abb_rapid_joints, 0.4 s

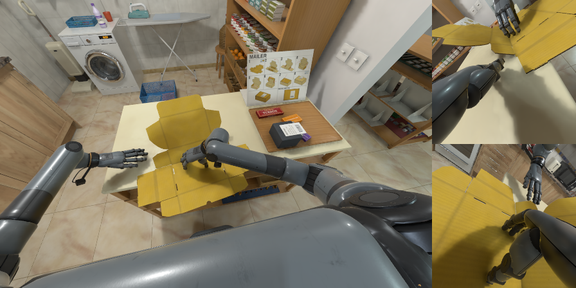R joints 24 35 -54 109 52 -56 -20, 447 14 858, 2 2 -100, 20 98 2, 84, tips 16 -3 123, 28 97 124, 6 97 125, -17 98 121. L joints 13 53 -18 81 100 -67 -78, 516 342 839, 6 -14 -99, -30 94 -15, 27, tips 58 -103 74, 33 -140 100, 6 -153 101, -22 -144 97. Torso joints 745. Base. Head -12 55. Camera 117 -16 1489, 56 -12 -82, -21 -98 0
T_ROB_R: MoveAbsJ [24.5,35.0,-54.3,109.3,51.5,-56.0,-20.1], vmax, fine, tool0;
T_ROB_R: g_MoveTo 83.8;
T_ROB_R: Set_thumb [16.5,-3.0,123.5];
T_ROB_R: Set_index [28.2,97.2,124.4];
T_ROB_R: Set_middle [5.6,97.3,124.8];
T_ROB_R: Set_ring [-17.1,97.6,120.8];
T_ROB_L: MoveAbsJ [12.9,53.0,-18.0,80.8,99.6,-66.7,-78.2], vmax, fine, tool0;
T_ROB_L: g_MoveTo 27.0;
T_ROB_L: Set_thumb [58.4,-102.8,74.0];
T_ROB_L: Set_index [33.0,-140.0,100.0];
T_ROB_L: Set_middle [5.6,-152.7,101.0];
T_ROB_L: Set_ring [-21.8,-144.0,97.2];
Set_torso [745.0];
Set_base [0.0,0.0,0.0];
Set_head [-12.0,54.9];

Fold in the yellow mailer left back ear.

T_ROB_R: MoveAbsJ [25.4,36.3,-55.2,108.4,56.9,-55.8,-26.7], vmax, fine, tool0;
T_ROB_R: g_MoveTo 67.4;
T_ROB_R: Set_thumb [16.9,8.8,125.1];
T_ROB_R: Set_index [28.1,97.3,124.3];
T_ROB_R: Set_middle [5.6,99.7,125.4];
T_ROB_R: Set_ring [-17.3,97.4,120.8];
T_ROB_L: MoveAbsJ [5.0,53.2,-17.7,90.0,95.5,-56.2,-68.7], vmax, fine, tool0;
T_ROB_L: Set_thumb [58.7,-102.6,73.9];
T_ROB_L: Set_index [33.8,-142.6,96.6];
T_ROB_L: Set_ring [-22.2,-143.4,97.6];
Set_head [-12.1,54.8];
